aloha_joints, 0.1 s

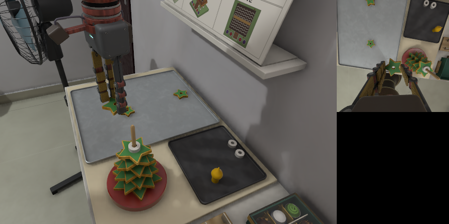R joints -1 12 20 97 1 51 -12, 586 10 183, 0 1 -100, 21 -98 -1, 47. Torso joints 233. Camera 518 -402 497, 34 68 -65, 91 -41 4
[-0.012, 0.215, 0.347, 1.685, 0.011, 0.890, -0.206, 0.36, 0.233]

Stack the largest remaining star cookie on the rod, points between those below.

[0.056, 0.221, 0.311, 1.638, 0.005, 0.969, -0.131, 0.34, 0.233]
